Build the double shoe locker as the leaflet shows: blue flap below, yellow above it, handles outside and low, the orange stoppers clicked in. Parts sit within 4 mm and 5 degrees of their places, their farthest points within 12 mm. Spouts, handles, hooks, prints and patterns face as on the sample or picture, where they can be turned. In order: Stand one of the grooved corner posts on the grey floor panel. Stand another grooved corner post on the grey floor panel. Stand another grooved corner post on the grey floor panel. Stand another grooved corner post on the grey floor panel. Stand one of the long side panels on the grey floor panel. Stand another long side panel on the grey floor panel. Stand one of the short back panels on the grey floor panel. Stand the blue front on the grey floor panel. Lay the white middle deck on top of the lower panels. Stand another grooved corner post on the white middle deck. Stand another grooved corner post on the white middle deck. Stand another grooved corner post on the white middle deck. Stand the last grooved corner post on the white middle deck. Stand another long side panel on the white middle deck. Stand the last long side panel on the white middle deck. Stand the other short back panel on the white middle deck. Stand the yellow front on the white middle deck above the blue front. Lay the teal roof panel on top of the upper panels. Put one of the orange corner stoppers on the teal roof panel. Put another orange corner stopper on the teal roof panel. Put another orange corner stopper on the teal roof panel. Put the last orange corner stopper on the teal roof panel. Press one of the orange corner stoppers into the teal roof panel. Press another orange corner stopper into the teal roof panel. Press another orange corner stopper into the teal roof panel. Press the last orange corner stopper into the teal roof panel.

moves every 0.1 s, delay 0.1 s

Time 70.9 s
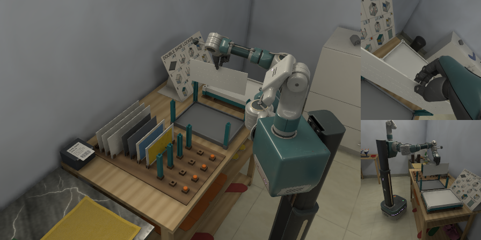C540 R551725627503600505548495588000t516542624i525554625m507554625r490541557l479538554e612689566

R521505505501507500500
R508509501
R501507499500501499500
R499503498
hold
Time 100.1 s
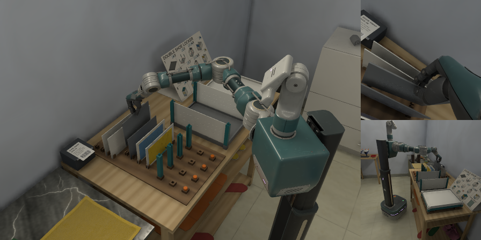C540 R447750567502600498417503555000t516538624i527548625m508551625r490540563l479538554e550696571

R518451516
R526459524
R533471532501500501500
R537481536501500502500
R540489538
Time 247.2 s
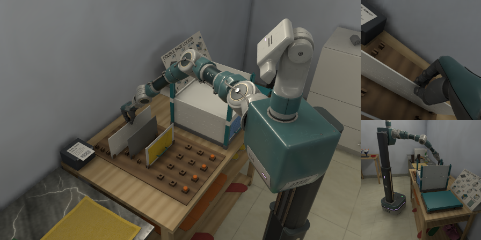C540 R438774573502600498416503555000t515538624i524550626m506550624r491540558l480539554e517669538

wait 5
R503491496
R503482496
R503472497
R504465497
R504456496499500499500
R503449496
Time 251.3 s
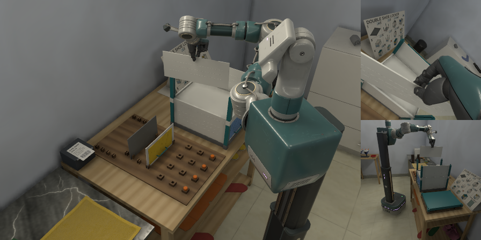C540 R518686582503600505544494590000t515538624i524549625m506550624r491540558l480539554e589640539

R515502500501508499500e502489496
R507507499500504499500e498490498
R501507498e497495500
hold
hold
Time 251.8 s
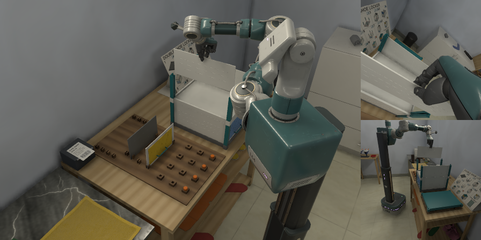C540 R526687583504600505555494583000t515538624i524549625m506550624r491540558l480539554e591636536

hold
hold
hold
R497500499
R496500500
hold
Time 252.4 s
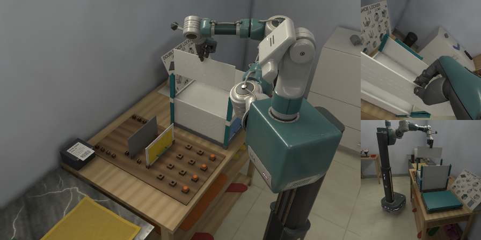C540 R526687583504600505555494583000t515538624i524549625m506550624r491540558l480539554e591636536

hold
hold
R500503500501500503500
R499507502502500504500
R500510501501500503500
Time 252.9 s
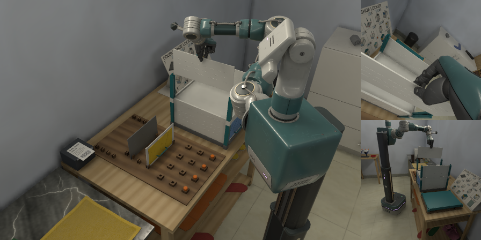C540 R525688584502600506555494583000t515538624i524549625m506550624r491540558l480539554e591636536

R499509500
R499506499
hold
hold
hold
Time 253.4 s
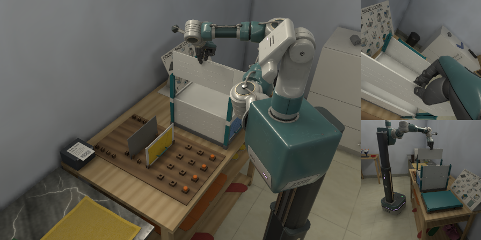C540 R525692585500600506555495583000t515538624i524549625m506550624r491540558l480539554e592638537

R500501498501500501500
R500503498
R500505497
R500504498
R499502498
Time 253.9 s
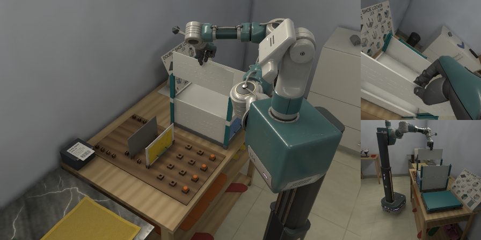C540 R525694584499600507555495583000t515538624i524549625m506550624r491540558l480539554e593638536

hold
hold
hold
R500495498
R500491498
R499492498
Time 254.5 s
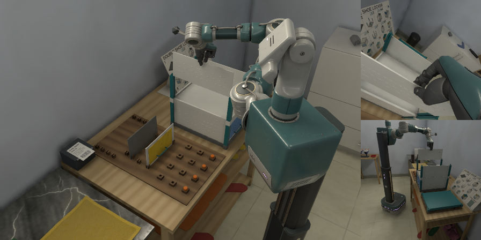C540 R525693585499600507555495583000t515538624i524549625m506550624r491540558l480539554e593638536

hold
hold
hold
R499502499
R499504500499500500500
R499505500
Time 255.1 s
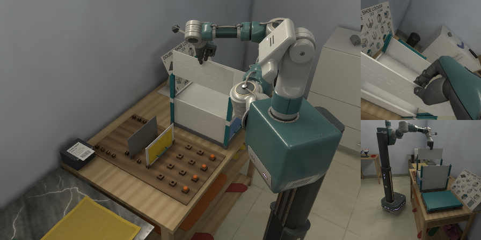C540 R525692585499600507556495583000t515538624i524549625m506550624r491540558l480539554e592638536

R499505499
hold
hold
hold
R499506498
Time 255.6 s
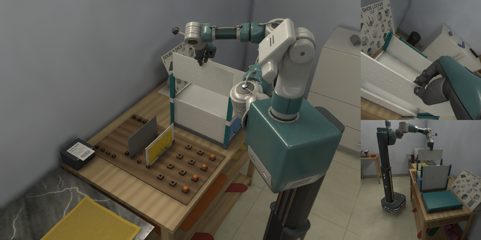C540 R525694585499600506556496583000t515538624i524549625m506550624r491540558l480539554e592639537

R499515498
R499525498
R499531498
R499534498
R499535498
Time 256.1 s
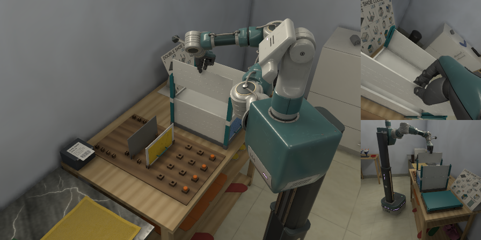C540 R525705585499600506556496583000t515538624i524549625m506550624r491540558l480539554e591641538

R500535498
R499535498
R500531498
R499525498
R500517499e493510504
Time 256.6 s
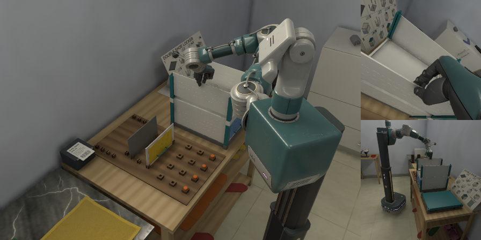C540 R525723585499600506556496583000t515538624i524549625m506550624r491540558l480539554e588645540

R499511499
R499505498
hold
hold
R500501498500500499500
hold
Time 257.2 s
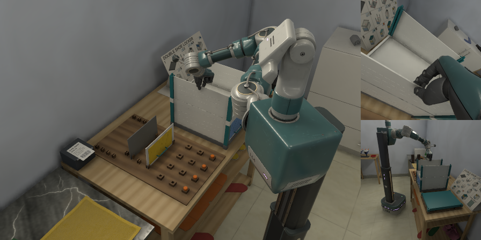C540 R525727585499600506556496583000t515538624i524549625m506550624r491540558l480539554e587648541

Rt504530485i495484492m498486491l500499500
Rt501511496i498494498m499495497l500499500
Rt500499500i500501500m500501500l500501500
Rt500499500m500501500l500501500
Rt500499500i500503501m500502500
Rt500499500i500503500m500502500
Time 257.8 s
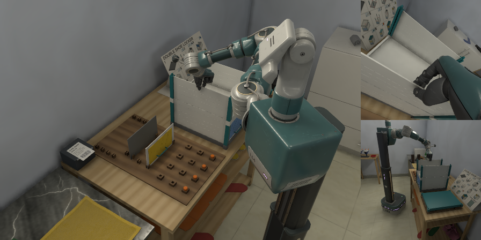C540 R525727585500600506556495583000t515535624i524550626m506551625r491540558l479539554e586648541

Rt500496500i501509501m500507500r500500501l501500501
Rt500489500i500516499m500512501r500500503l500500503
Rt500485500i500518499m500517500r500499504
Rt500490500
Rt500496500i500507500m500508500l500500502
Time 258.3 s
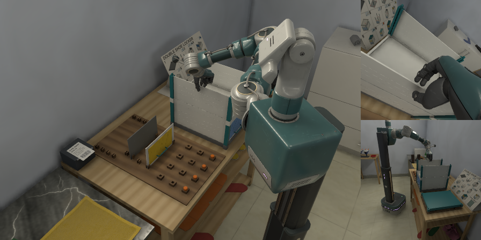C540 R525727585500600506556495583023t515526624i524565625m506563625r491540561l479539556e586648541

Rr500500502
R499498499l500500502
R499489499
R499479499r499500502l500500501
R495468497500497500500r499501501
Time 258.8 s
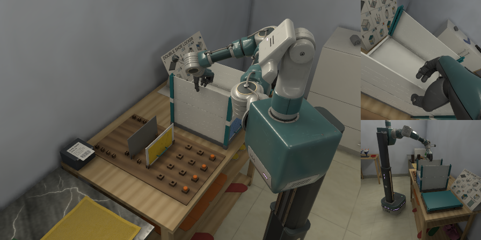C540 R525726585500600506556495583035t515522624i524572625m506571625r491539564l478539559e587647541

R489465495500493500500r500501501
R480478492499488500500r500501501l501500501
R473496490499483499500
R469508490499481499500
R469512490499481499500e488506506
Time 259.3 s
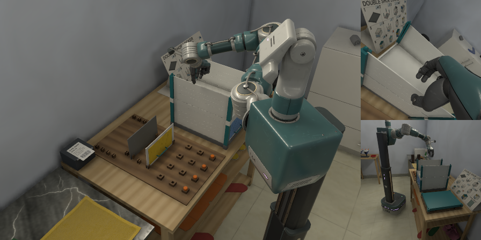C540 R520714583500600505545496589035t515522624i524572625m506571625r490540565l479539559e587643540

R469513489499480500500e487508506
R469513488499480500500e486507506
R469513488499481500500e486504506
R470513489499481500500e483506506
R469513490499481500500
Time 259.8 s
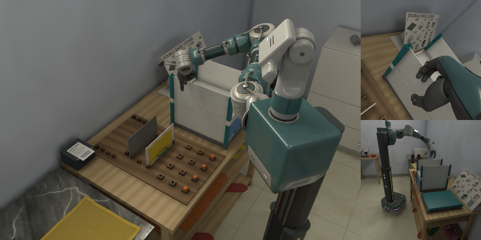C540 R502721577500600503508497600035t515522624i524572625m506571625r490540566l479539560e580646543

R469513489499481500500
R470512489499481499500
R470512489499480499500
R470513489499480500500
R470513489499481500500
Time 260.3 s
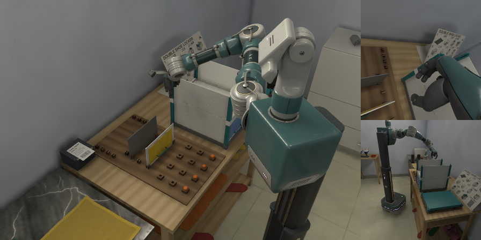C540 R486728572501600500474500597035t515522624i524572625m506571625r490540566l479539560e572648545

R470512489499481500500
R470512489499481500500e480507503
R470514489498481500500e479510503
R470517490498481500500
R470521490499481500500
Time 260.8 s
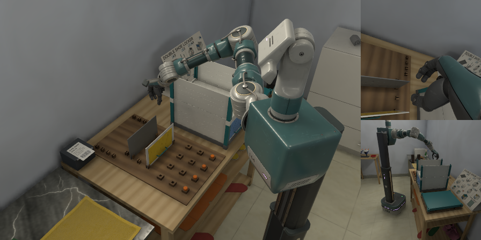C540 R471735567502600498443502582035t515522624i524572625m506571625r490540566l479539560e562651547

R471527489499481499500
R473535490499482499500
R477542492500485500500
R485542494500490501500
R492537496500495501500
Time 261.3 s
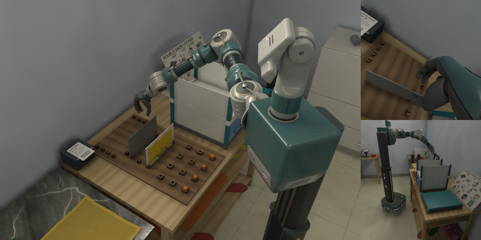C540 R457751563504600497420505560035t515522624i524572625m506571625r490540566l479539560e545655547

R498527498500498500500
R501517498
R502508499
hold
hold
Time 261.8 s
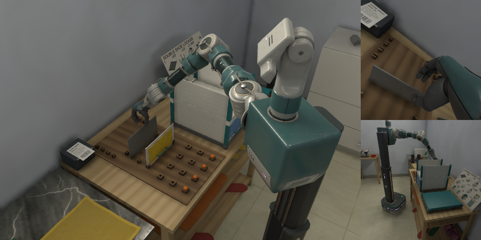C540 R454765562504600497417505556035t515522624i524572625m506571625r490540566l479539560e535658545

hold
hold
hold
R502499499
R503499499
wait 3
R501506499t500504500i500495500m500495500
R501512498501499501500
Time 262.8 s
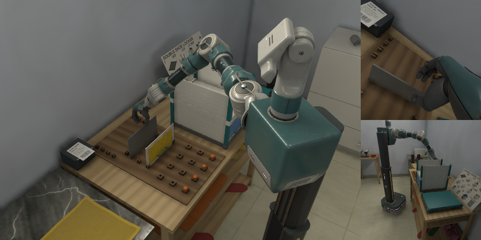C540 R455764562504600497417505556035t515522624i524572625m506571625r490540566l479539560e535658545

R500516498t500504500i500495500m500495500
R500516499t500504500i500495500m500495500
R501513499i500495500m500495500
R501509499t500503500i500495500m500495500
R502505499t500504500i500495500m500495500
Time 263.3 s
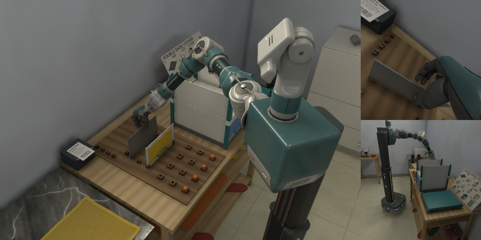C540 R454772562503600497417504555021t515528624i524564625m506564625r490540566l479539560e529660544

Ri500495500m500495500
Rt500504500i500494500m500495500
Rt500504500i500494500m500495500
R501499499t500504500i500494500m500495500
Rt500504500i500494500m500495500
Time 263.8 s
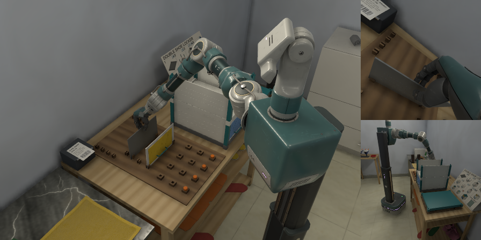C540 R454773562503600497417504555008t515533624i524556626m506556625r490540566l479539560e528661543

Rt499504500m500496500
Rt499504500
Rt500508498i498494498m500496498l500500499
Rt503523490i496487494m499489493r500500498l500500498
Rt505536480i494481490m498483489r500500497l501500497
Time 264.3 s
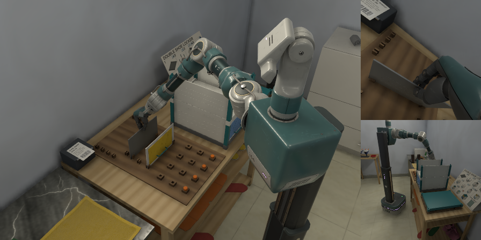C540 R454773562503600497417504555000t515536625i524551626m507552626r490540566l479539560e528661543

Rt506539477i494479489m497482488
Rl501499496
hold
hold
hold
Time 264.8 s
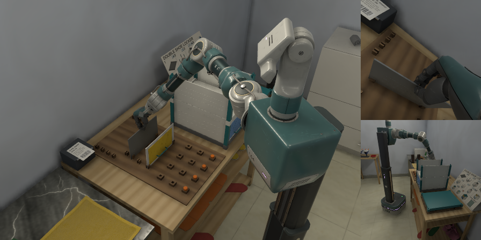C540 R454773562503600498417504555000t515539623i523550626m507551625r490540563l479538555e528661543

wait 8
R502500499
hold
hold
hold
R502491498
R502483498
R503473499
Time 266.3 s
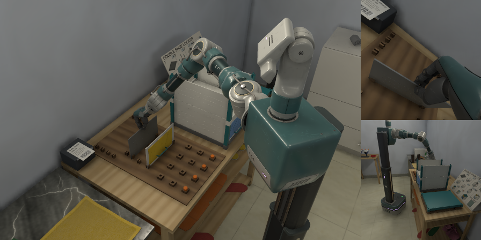C540 R454773562503600498417504555000t515539623i523550626m507551625r490540563l480538554e529660544

R503467499
R502458498
R501450498
R501445498e530490504
R502444498
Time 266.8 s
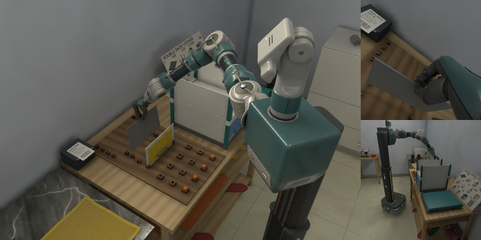C540 R454754562503600498417503555000t515539623i523551626m507551625r490540563l480538554e542654547

R501444498
R501444499
R501445499
R501445499e514499500
R501444498
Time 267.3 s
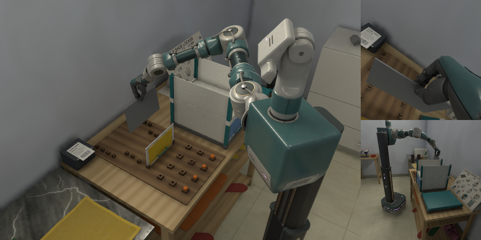C540 R455725562503600498417503555000t515539623i523551626m507551625r490540563l480538554e555650547

R501444499
R504445503
R507447507
R514452516
R521459526500500501500
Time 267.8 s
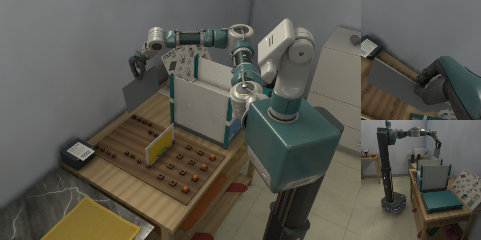C540 R456697563503600498417503555000t515539623i523551626m507551625r490540563l480538554e560648547

R528472535e519502498
R532483540501500502500e520504498
R534493542e519507498
R534498542501500501500e516506498
R534500541501500501500
